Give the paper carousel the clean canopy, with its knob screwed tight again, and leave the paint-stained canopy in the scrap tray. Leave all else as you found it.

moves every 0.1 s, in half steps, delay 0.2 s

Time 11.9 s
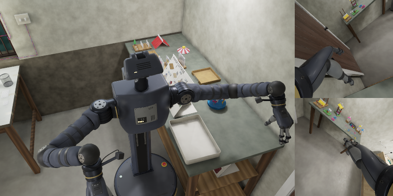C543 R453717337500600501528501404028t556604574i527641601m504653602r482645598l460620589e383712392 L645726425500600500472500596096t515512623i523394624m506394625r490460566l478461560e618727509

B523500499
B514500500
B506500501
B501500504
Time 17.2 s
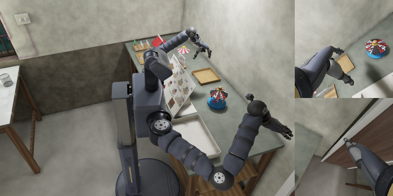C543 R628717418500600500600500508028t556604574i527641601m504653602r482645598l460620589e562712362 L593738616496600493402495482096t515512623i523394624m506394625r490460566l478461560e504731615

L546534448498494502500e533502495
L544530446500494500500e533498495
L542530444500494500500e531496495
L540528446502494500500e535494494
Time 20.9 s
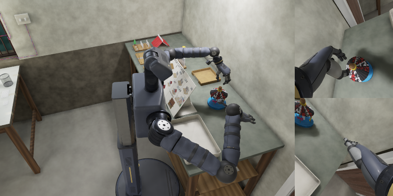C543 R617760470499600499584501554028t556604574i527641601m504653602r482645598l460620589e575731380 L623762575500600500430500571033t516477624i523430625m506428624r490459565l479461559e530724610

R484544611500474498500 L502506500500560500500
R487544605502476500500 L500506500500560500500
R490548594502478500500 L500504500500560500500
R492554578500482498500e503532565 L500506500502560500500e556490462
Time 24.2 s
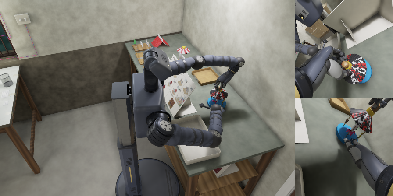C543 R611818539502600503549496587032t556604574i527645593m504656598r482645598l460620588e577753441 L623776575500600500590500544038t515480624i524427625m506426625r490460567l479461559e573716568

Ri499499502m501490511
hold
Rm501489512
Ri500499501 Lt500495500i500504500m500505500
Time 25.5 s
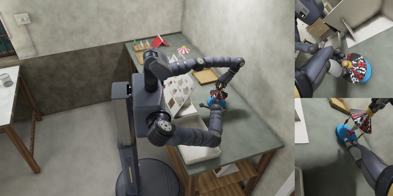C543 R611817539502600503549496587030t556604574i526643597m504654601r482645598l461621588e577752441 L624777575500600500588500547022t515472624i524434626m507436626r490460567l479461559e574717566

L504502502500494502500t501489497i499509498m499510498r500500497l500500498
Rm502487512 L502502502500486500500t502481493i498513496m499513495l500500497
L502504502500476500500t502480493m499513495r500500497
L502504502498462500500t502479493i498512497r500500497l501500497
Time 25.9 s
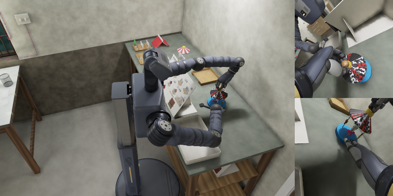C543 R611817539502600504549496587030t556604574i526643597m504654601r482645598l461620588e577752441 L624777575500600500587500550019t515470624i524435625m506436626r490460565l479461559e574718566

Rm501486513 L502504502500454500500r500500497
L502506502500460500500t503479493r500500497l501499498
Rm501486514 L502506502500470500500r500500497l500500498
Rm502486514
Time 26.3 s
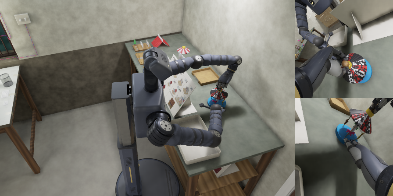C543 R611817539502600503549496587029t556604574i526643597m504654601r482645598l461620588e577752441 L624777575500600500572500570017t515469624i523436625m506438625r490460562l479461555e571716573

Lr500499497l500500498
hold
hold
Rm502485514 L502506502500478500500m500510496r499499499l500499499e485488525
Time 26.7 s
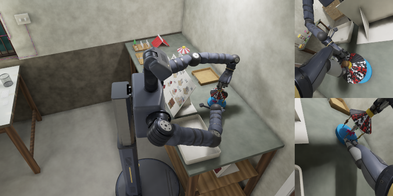C543 R611817539502600503549496587029t556604574i526643597m504654601r482645598l461620588e577752441 L624777575500600500562500579017t515470624i523437626m506438625r490460558l479461553e568716577

L502508502500452500500t502480493i499510496
L502508502500426500500t502481494i499510497m500509497r500499499l500499499
L502506502500406500500r500498499l500499499
Rm502485514 L502506502500396500500t502481494
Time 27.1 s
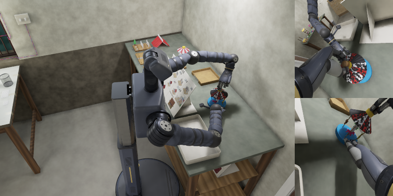C543 R611817539502600503549496587029t556604574i526643597m505654601r482645598l461620588e577752441 L624777575500600501548500588017t515470624i523437625m506438625r490459557l479460551e565714583

L502506502500394498500t502482494i499509497l500499500
L502508500500394498500
Rm502485514 L502508500498396498500e423472548
L502506500498410500500
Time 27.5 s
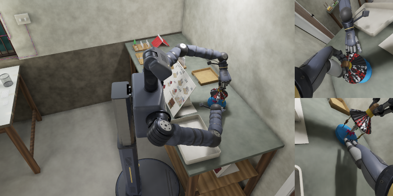C543 R611817539502600503550496587029t556604574i526643597m504654602r482645598l461620588e577752441 L624777575500600501478499598018t515470624i524437625m506438625r490457556l478458551e547710601

L502506500500424500500
L502508500500430500500
L502506500500438500500i498507498m500507497e495450493
L502506500500444500500e503452488
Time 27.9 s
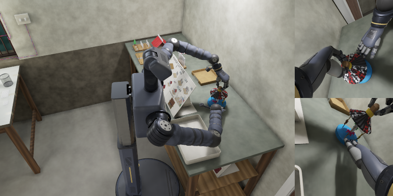C543 R611817539502600503550496587029t556604574i526643597m504654602r482645598l461620588e577752441 L624777575500600500422499563018t515471624i524438625m506439625r490457556l478458551e534703608

L502506500502448500500e505464488
L502506500502448500500e505486494
Rm502485515 L502508500500444500500e504510500
L502508500500438500500e506530505
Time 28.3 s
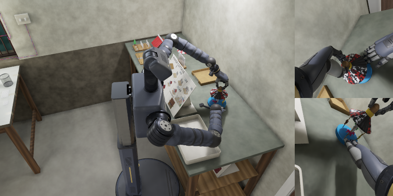C543 R611817539502600504550496587029t556604574i526643597m504653602r482645598l461620588e577753441 L624777575500600500403500525018t514471624i523437625m507438625r490457556l478458551e533695607

Rm503485514 L504506500502432500500e514538501
Rm503486513 L506506503502420500500t505481494e529540493
L506506503500406500500
L504504502500396500500
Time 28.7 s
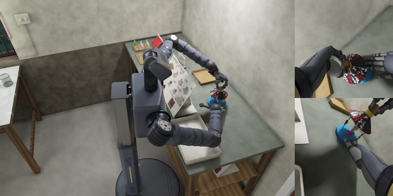C543 R611817539503600504550495587029t556604574i526643597m504653603r482645598l461620588e577752441 L624777575500600500402500481018t514470624i523437625m507438625r490457556l478458551e534699607

L506504501502394500500
L506504501502394502500e581498438
Rm503487512 L504504502502394502500
L504504502502394502500
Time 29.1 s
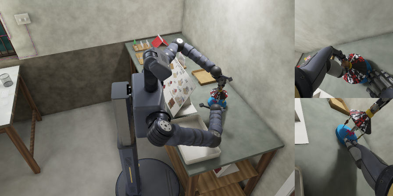C543 R611817539503600504550495587029t556604574i526643597m504653603r482645598l461621588e577753441 L624777575501600499439500421018t515471624i523437625m507438625r490457556l478458551e546702600

L504504500502394502500e563512432
Rm502486513 L504504502502394502500
L504504502502394500500e551524437
L502504502500394500500
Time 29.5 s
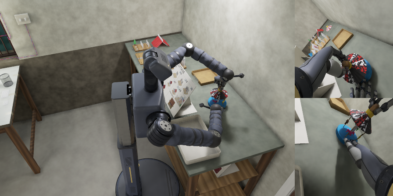C543 R611817539502600504550496587029t556604574i526643597m505654602r482645598l461621588e577752441 L624777575500600500512499401018t515470624i523437625m507438625r490457556l478458551e560704587

L502504502500394502500e534532445
L502504502500408502500e527524451
L502502502500430502500
L500502502500460500500
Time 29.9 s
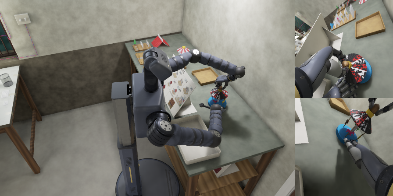C543 R611817539502600504550496587029t556604574i526643597m505654602r482645598l461621588e577752441 L624777575501600500578500438018t515470624i523437625m507438625r490457556l478458551e569709575

L500504504500484500500
hold
hold
L502502504t503488497i499505499m499505498
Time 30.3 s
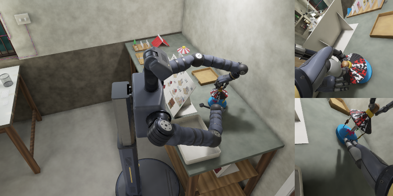C543 R611817539502600504549496587029t556604574i526643597m505654602r482645598l461621588e576752441 L624777575500600500595500468018t515470624i523437625m507438625r490457556l478458551e572712571

Rm501485513 L504502504500502500500t501497500i500501500m500501500
L504502504500504500500t500501500i500499500m500499500
L504502502500508500500t500502500i500498500m501498500
Rm501485514 L504504502500524502500t500503500i500497500m500497500
Rm501486514 L504502502500544502500t500505500i500495500m500493500r500501501l500500501
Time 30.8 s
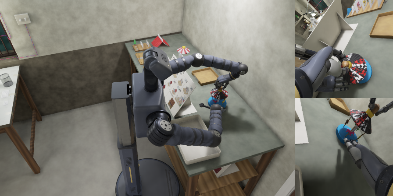C543 R611817539502600504549496587029t556604574i526643597m505653602r482645598l461621588e576752441 L624777575500600500594500467020t515472624i523436626m507437626r490457556l478458551e572712571

L502502500500570500500m500492500r500502503l500502504e483464528
Rm501485514 L502502500500590500500i500497500r500503504l500501503
L500500500500598500500m500498500r500501506l501502505
L502500502500600500500m499501500l500500503
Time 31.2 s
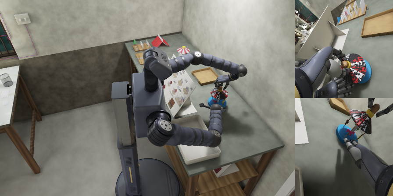C543 R611817539502600504549496587029t556604574i526643597m504654602r482645598l461621588e577752441 L625777575500600500579500439031t515476624i523431626m507430626r490458557l478459552e570708574

L500502502500600500500r500500502l500500503e458468552
L500502500500600502500r500500502l500500502
L500502498500600502500r500500502
L500502500498600500500r500500502l501500501e435506568
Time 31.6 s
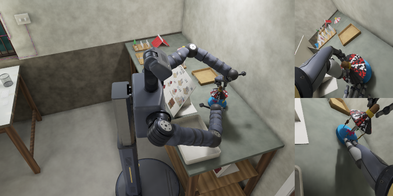C543 R611817539502600504549496587029t556604574i526643597m504653602r482645598l461621588e577752441 L625777576500600501517500402033t515477624i523430626m506429626r490459563l478460557e562701585

L500502502498600500500r500500502l501500501
L500502502500600500500
L500502500500600500500l500501501
L502502502498598500500
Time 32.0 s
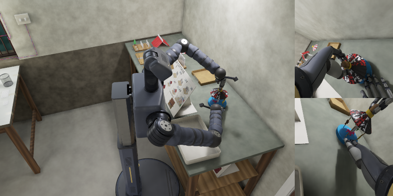C543 R611817539502600504549496587029t556604574i526643597m504653602r482645598l461621588e577752441 L624777575500600500446500416033t515477624i523430626m506429626r490459565l479460559e549700598

L502500504498590500500
Rm502486514 L502500504500582500500
L504502502500576502500
L504502502498568502500
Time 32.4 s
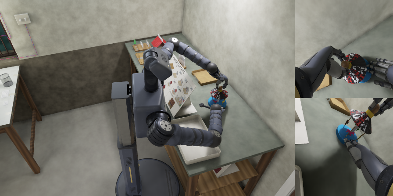C543 R611817539502600504549496587029t556604574i526643597m504653602r482645598l461621588e577752441 L624777575500600500404500473033t515477624i523430626m506429626r490460566l478461560e534703608

Rm502487513 L504502502498564500500
Rm501487512 L502502504500564498500e498524504
L502502502500566500500e504544502
Rm501487512 L502502502500568500500
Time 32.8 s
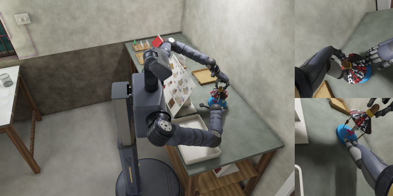C543 R611817539502600504549495587029t556604574i526643597m505654602r482645598l461621588e577752441 L624777575500600500403500524033t515477624i523430626m506429626r490460566l478461560e530705610

Rm501486513 L502504502500572500500
L502502500500580500500
L502500498500590502500
L502500500498596500500
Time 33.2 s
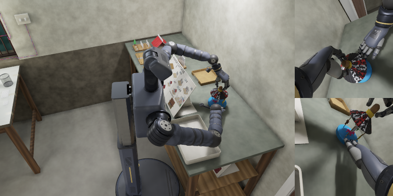C543 R611817539503600504549496587029t556604574i526643597m504653602r482645598l461621588e577752441 L624777576500600501426500567033t515477624i523430626m506429626r490460566l478461560e533713609

L504502500498600500500
L504502500500602500500
L504502500502602500500
L502502500502602500500e593500397
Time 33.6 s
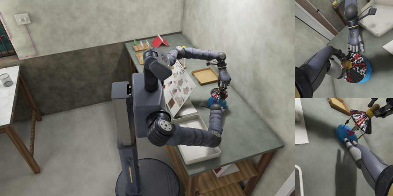C543 R611817539503600504549496587029t556604574i526643597m504653602r482645598l461621588e577752441 L624777576500600500486500599033t515477624i523430626m506429626r490460566l478461560e547718600

L502502500502598502500
Rm502486513 L502498502504580500500
L502500500504558500500
L502500504504532500500
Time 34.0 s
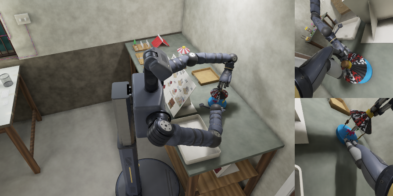C543 R611817539503600504549495587029t556604574i526643597m504653602r482645598l461621588e577753441 L624777576501600499556501583033t515477624i523430626m506429626r490460566l478461560e567720579

L502500502502512502500
Rm501486513
hold
Lt500497500i500504500m500504500
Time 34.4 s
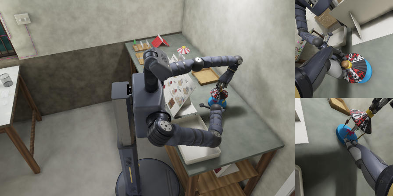C543 R611817539502600504549496587029t556604574i526643597m505653602r482645598l461621588e577753441 L624777576500600500577500564033t515477624i523430626m506429626r490460566l478461560e573720568

L500500504500498500500t500495500i500506500m500506500
L500500504500496500500i500506500e501490508
L502500502500496500500t500496500i500506500m500506500e504492500
L504500500500496500500t500496500i500506500m500501500
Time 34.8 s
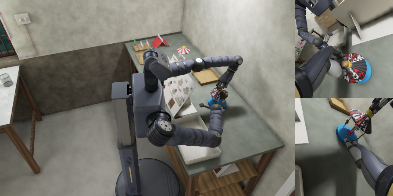C543 R611817539502600504549496587029t556604574i526643597m505653602r482645598l461621588e577753441 L624777576500600500576500565027t515475624i523433626m506433626r490460566l478461560e573720569

Rm501486513 Lt500496500i500501499
L504500502500496500500t500499500i500503499m500503499
Lt501493498i499507498m500507498r500500498l501500498
L502502500500494500500t501488496i499510497m500510496r500500497
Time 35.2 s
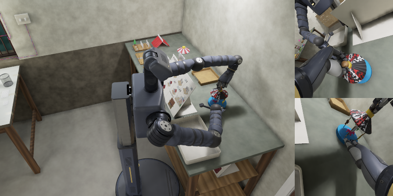C543 R611817539502600504549496587029t556604574i526643597m504654602r482645598l461621588e577753441 L624776576500600500575500567020t515471625i524437626m506435626r490460566l478461560e573719568

L502502502500480500500t501487496i498510497r500500497l501499497
Rm501486514 L502500502500460500500t501485495i498510497m500509496r500500497
L502500502500434500500t502484495r500500497l501500497
L502502502500412500500t502483495i498510497r500500497l500500498
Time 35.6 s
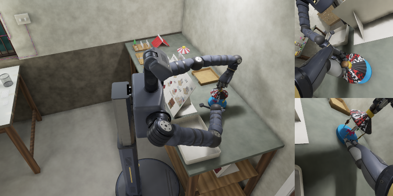C543 R611817539502600504549496587029t556604574i526643597m504653602r482645598l461621588e577753441 L624777576500600500569500572018t515470624i524438625m506437625r490460563l479461557e571718572

L500500502500400500500r500500497l500500498e410480609
Rm501486513 L500500502500398498500r500500497l500500498
L502502502500398498500
Re499498510 L502502502500398498500t503483495r500499498l500499498e409480567
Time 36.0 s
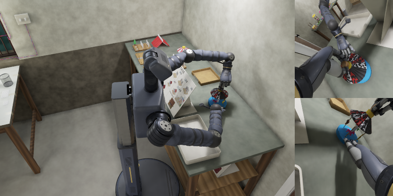C543 R611817539502600504549496587029t556604574i526643597m504654602r482645598l461621588e577753441 L624776576499600501518499598017t514470624i524438626m506437625r490460560l479460554e557715592

Rm501486513 L500502502500400498500
L500502504498404498500
Rm501485514 L502502504498416498500r499499499l500499499e453472523
L502502502500428500500
